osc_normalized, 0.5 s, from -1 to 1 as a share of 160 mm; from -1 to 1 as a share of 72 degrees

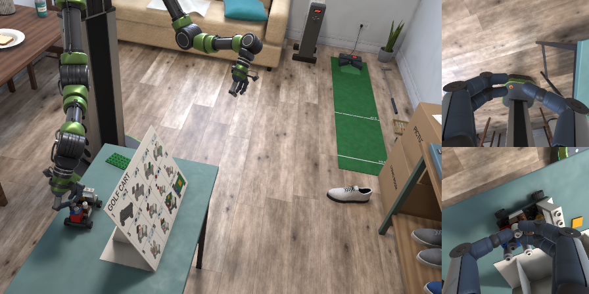R 520 -666 89, -3 11 -99, -15 98 11, 6, tips 0 -12 129, 12 12 130, -12 11 130. L 658 150 206, 0 0 -100, 5 -100 0, 20, tips 0 19 129, 12 -18 131, -12 -18 131. Base. Camera 1363 -1161 1142, -38 66 -64, 82 57 10

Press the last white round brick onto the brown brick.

[0.004, 0.001, -0.012, 0.000, 0.000, 0.000, 1.00, 0.000, 0.007, -0.003, 0.000, -0.009, -0.005, 0.000, -0.007, -0.002, 0.000, 0.000, 0.000, 0.000, 0.000, 0.000, 0.67, 0.000, 0.000, 0.000, 0.000, 0.000, 0.000, 0.000, 0.000, 0.000, 0.000, 0.000, 0.000]
